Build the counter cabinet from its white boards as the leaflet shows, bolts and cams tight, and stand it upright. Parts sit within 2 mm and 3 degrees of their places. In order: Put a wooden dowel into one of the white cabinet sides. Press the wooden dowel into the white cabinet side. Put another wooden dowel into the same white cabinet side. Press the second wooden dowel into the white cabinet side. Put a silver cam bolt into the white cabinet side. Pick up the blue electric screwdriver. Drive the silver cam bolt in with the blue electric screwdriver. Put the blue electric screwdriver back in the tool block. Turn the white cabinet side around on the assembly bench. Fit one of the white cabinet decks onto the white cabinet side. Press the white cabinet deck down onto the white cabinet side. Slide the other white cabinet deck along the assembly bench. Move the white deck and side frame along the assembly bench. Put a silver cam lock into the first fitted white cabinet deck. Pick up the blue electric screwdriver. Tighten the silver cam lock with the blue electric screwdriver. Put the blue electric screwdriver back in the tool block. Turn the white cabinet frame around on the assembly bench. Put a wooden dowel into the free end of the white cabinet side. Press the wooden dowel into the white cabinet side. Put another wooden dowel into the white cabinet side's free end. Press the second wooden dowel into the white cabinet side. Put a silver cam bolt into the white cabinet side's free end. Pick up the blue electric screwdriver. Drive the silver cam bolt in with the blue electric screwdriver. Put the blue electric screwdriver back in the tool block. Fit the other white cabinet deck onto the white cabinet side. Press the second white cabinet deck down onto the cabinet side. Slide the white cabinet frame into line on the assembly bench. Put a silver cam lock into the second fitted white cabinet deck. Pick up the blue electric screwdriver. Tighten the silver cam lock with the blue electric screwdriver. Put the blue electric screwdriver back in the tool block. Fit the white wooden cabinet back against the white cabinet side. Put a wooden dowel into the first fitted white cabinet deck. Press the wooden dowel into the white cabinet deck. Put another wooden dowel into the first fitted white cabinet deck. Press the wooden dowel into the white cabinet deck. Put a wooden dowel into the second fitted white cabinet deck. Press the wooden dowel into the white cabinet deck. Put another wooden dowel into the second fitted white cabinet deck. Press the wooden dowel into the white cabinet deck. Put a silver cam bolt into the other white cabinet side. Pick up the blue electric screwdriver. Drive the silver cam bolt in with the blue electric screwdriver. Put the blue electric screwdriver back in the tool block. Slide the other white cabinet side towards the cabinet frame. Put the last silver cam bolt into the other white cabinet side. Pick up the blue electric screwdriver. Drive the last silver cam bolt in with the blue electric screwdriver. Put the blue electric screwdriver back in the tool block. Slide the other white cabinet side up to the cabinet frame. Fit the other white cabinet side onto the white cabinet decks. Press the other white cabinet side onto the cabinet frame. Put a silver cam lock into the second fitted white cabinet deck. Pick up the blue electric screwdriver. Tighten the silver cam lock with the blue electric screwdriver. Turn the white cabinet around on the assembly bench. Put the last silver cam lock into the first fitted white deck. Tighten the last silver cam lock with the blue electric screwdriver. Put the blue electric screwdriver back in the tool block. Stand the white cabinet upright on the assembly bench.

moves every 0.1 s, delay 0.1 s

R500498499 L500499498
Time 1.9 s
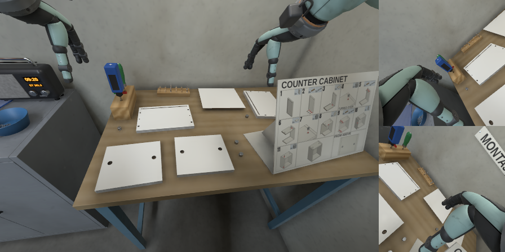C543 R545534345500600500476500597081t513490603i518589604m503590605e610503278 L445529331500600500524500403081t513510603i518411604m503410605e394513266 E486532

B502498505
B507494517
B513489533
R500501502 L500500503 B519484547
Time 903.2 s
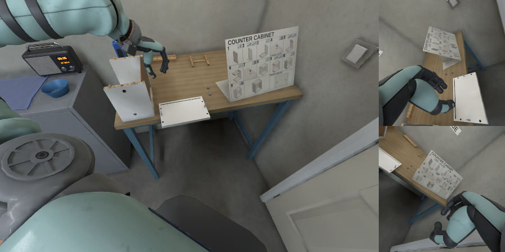C553 R600544302500600501507499600010t514524590i515555591m505537562e617502210 L475564360500600501430500428025t513479604i518442605m504442605e392523313 E529550

hold
hold
hold
hold
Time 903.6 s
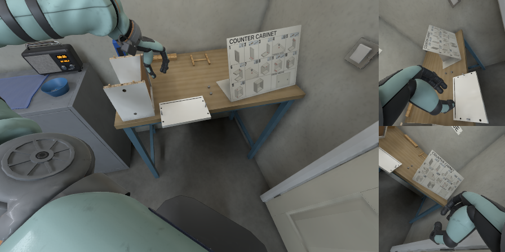C553 R600545302500600499507501600010t514524590i515555591m505537562e617502206 L475565359500600499430499428025t513479604i518442605m504442605e392522309 E529550

hold
hold
hold
hold
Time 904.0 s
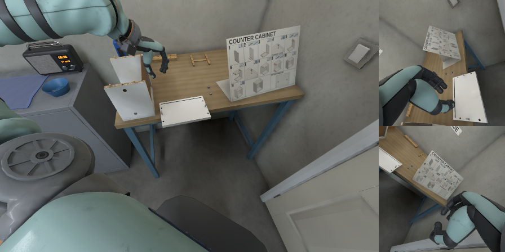C553 R600545302500600500507500600010t514524590i515555591m505537562e617502208 L475564359500600500430500428025t513479604i518442605m504442605e392522311 E529550

hold
L501498498502504505500t500505501i500495501m500494500
L503499496503509511500t500511501i500489501m500489500
L506507496505513516500t500511500i500489500m500489500
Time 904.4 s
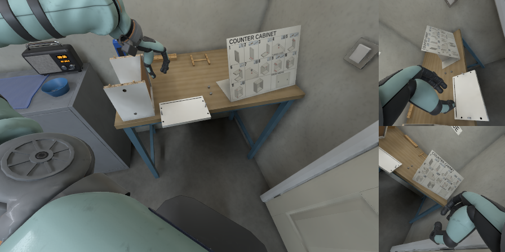C553 R600545302500600500507500600010t514524590i515555591m505537562e617502207 L475565359492600502426495433033t513483605i518438606m504438606e394524313 E529550

L510516496506516520500
L512524495506518523500
L512529495506518523500
L513532495507518523500
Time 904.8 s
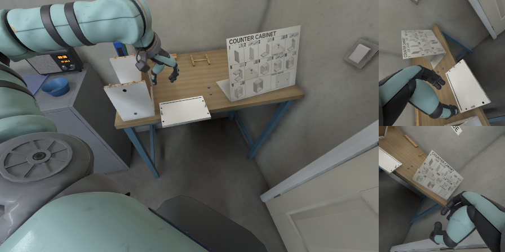C553 R600545302500600500507500600010t514524590i515555591m505537562e617502207 L479575358463591517416475452048t513491604i518430605m504431605e403531326 E529550

L513535494507518522500
L512537493506518522500
L512538493506518523500
L512538493507518523500
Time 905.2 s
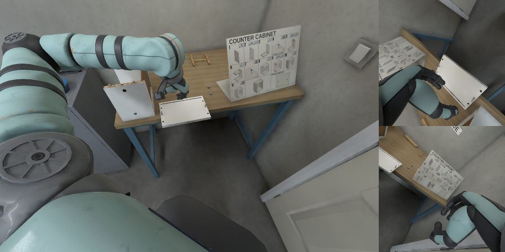C553 R600545302500600500507500600010t514524590i515555591m505537562e617502207 L484591356442572538419449472048t513491604i518430605m504431605e418542338 E529550

L512539494507518522500
L512540494506518522500
L511540494506518522500
L510540495506518522500
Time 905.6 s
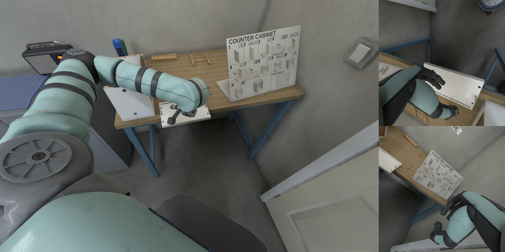C553 R600545302500600500507500600010t514524590i515555591m505537562e616502207 L489608355435545561435426486048t513491604i518430605m504431605e434554344 E529550

L510540496506518522500
L509539496506518522500
L508538497506519522500
L507537498506519522500
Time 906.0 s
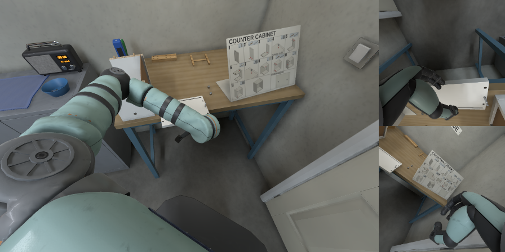C553 R600545302500600500507500600010t514524590i515555591m505537562e616502207 L493625355444517581461408493048t513491604i518430605m504431605e448568343 E529550

L506535500506518522500
L504531502506518522500
L502526504506518521500
L500518506505515518500
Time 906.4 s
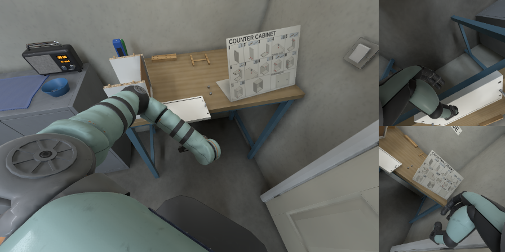C553 R600545302500600500507500600010t514524590i515555591m505537562e616502207 L496639356467493594492401490048t513491604i518430605m504431605e457579339 E529550

L498509506503511513500
L498503504501506507500
hold
hold
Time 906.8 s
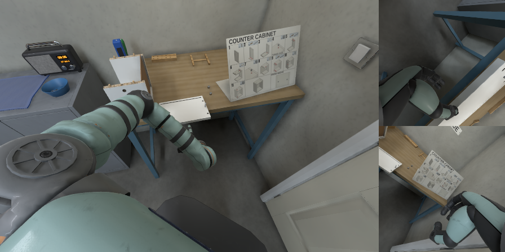C553 R600545302500600500507500600010t514524590i515555591m505537562e616502207 L497642358479486597503401487048t513491604i518430605m504431605e458580339 E529550

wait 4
L498499499
hold
hold
hold
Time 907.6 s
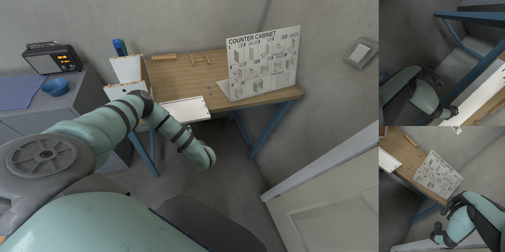C553 R600545302500600500507500600010t514524590i515555591m505537562e616502207 L496642358478487597503401487048t513491604i518430605m504431605e458580339 E529550

L498498503
L497497508
L495496513
L494496517
